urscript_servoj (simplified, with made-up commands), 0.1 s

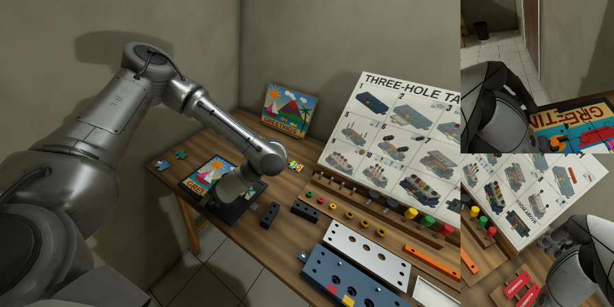R joints 49 116 -53 118 -79 42 -165, 479 -428 1049, 0 0 -100, 99 14 0, 104, tips 9 -10 133, 25 112 135, 7 113 135, -11 113 131. L joints 87 49 -101 121 112 -100 -94, 441 269 868, 11 53 -84, 98 -19 0, 21, tips 15 -24 122, 17 -74 124, 7 -48 70, -11 -46 62. Torso joints 678. Base. Head 28 42. Camera 129 37 1383, 66 35 -67, 47 -88 0
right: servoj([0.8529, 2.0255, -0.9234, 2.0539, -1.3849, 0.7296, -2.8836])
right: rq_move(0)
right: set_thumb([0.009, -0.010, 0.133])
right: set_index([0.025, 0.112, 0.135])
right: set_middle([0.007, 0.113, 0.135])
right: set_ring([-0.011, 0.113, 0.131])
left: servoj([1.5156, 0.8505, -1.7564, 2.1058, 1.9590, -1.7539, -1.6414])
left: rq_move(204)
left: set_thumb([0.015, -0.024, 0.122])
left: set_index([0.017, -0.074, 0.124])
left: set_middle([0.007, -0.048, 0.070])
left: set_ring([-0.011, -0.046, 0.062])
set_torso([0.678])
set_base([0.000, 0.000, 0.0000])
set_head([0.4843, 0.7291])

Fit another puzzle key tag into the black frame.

left: servoj([1.5132, 0.8413, -1.7618, 2.0992, 1.9548, -1.7582, -1.6332])
left: rq_move(241)
left: set_thumb([0.017, -0.029, 0.121])
left: set_index([0.018, -0.069, 0.122])
